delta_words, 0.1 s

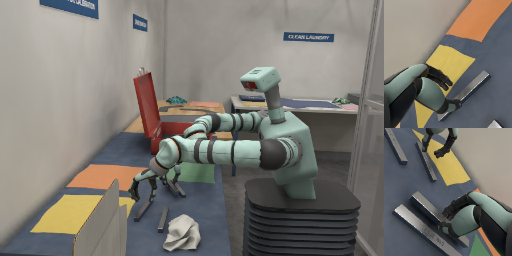R -64 500 1211, 0 100 0, -95 0 -31, 9, tips 13 27 104, 19 48 105, 5 49 106. L -138 482 1041, 0 100 0, 98 0 -20, 31, tips 13 -18 104, 17 -62 105, 3 -62 105. Base. Camera 528, 1 23 97, 100 -4 0

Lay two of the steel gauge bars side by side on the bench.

R down 1 tipaway 0 close 9t505534482i497478488m500489495 L down 4 near 1 open 1t499500500i500501500m500500500 B500500500
